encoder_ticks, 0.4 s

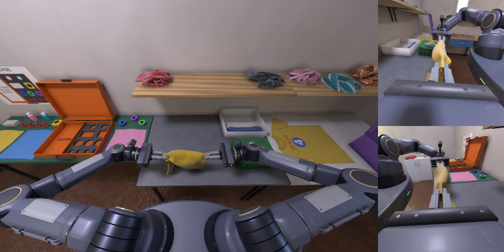R joints 69 62 60 119 10 44 -116, 361 -89 205, -1 99 -15, 100 1 0, 7. L joints 78 69 69 118 -4 49 -103, 360 119 205, 0 -99 -15, -100 0 0, 10. Torso joints 522. Base. Head 0 48. Camera 51 0 774, 67 0 -74, 0 -100 0
2836,2758,2735,3407,2158,2550,728,7,2932,2828,2834,3389,2000,2606,872,10,522,0,0,2048,2049,2594

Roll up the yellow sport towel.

2836,2758,2735,3407,2159,2551,727,4,2933,2828,2834,3389,2000,2607,871,5,522,0,0,2048,2051,2593
